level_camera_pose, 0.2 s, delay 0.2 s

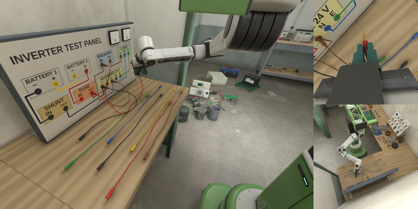R -109 350 844, -28 82 50, 87 0 50, 10. Base. Camera 518, 3 57 82, 100 -5 0
R473588461472582550587500550010 B500500500

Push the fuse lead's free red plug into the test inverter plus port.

R465582448458582539567500574000
